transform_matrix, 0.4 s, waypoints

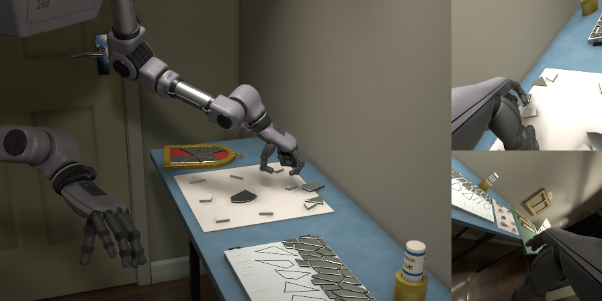R 331 -243 972, 25 -33 -91, 96 -1 27, 96, tips 15 -12 123, 26 105 124, 5 106 125, -16 106 122, -40 102 103. L 368 454 847, 1 1 -100, -96 -29 -1, 25, tips 15 -18 109, 23 -74 109, 5 -44 74, -11 -40 66, -27 -38 59. Base. Camera 906 -954 1539, -41 83 -38, 90 45 -1
right matrix: 0.102 0.962 0.253 0.331 0.943 -0.012 -0.332 -0.243 -0.317 0.273 -0.909 0.972; gripper: 0.096; thumb: 0.015 -0.012 0.123; index: 0.026 0.105 0.124; middle: 0.005 0.106 0.125; ring: -0.016 0.106 0.122; little: -0.040 0.102 0.103
left matrix: 0.289 -0.957 0.010 0.368 -0.957 -0.289 0.006 0.454 -0.003 -0.011 -1.000 0.847; gripper: 0.025; thumb: 0.015 -0.018 0.109; index: 0.023 -0.074 0.109; middle: 0.005 -0.044 0.074; ring: -0.011 -0.040 0.066; little: -0.027 -0.038 0.059
base: 0.000 0.000 0.000

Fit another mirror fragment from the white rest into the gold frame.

right matrix: 0.101 0.962 0.253 0.331 0.943 -0.012 -0.332 -0.243 -0.316 0.272 -0.909 0.972
left matrix: -0.174 -0.985 0.005 0.452 -0.985 0.174 0.001 0.435 -0.002 -0.004 -1.000 0.837; gripper: 0.026; thumb: 0.015 -0.019 0.109; middle: 0.005 -0.044 0.073; little: -0.027 -0.037 0.059
